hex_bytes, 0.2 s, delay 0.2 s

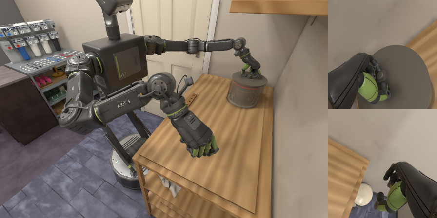R 87 380 278, 3 100 -2, 77 -4 -63, 20, tips 16 23 106, 17 72 107, 6 44 74, -10 40 66, -21 39 60. L 531 456 872, 4 100 -3, -81 5 58, 15, tips 17 -27 105, 17 -68 108, 6 -45 63, -10 -43 56, -22 -41 51. Base. Camera 635, -2 62 78, 100 3 0

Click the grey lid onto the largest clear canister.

7FC7FE7FF800800800C998008008008008008008008008008008008008008008008017FC80580F8017F6FFE800800800800800800800800800800800800800800800800800800
